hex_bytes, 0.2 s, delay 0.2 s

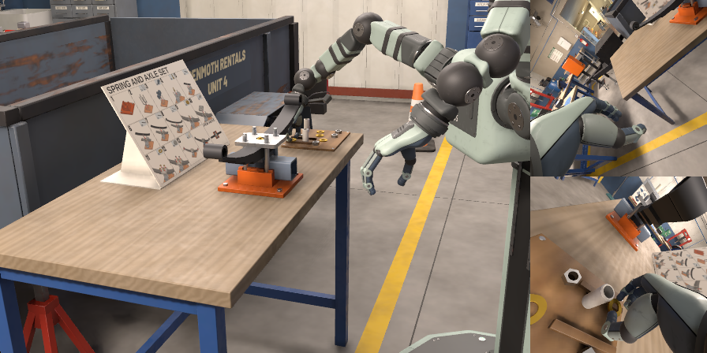R 66 573 1918, -1 100 -1, -58 -1 -82, 12, tips 14 21 91, 15 54 92, 5 37 62, -8 34 56. L 204 390 1021, 0 100 0, 100 0 -10, 40, tips 37 -22 103, 17 -75 105, 6 -75 107, -11 -74 102. Base. Camera 1388, -1 34 94, 100 3 0

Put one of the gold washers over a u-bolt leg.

800800800800800800FFF7FE81B7F37FB7FC7ED8008007E580A8007EC800800800800800800813800800800800800800800800800800800800800800800
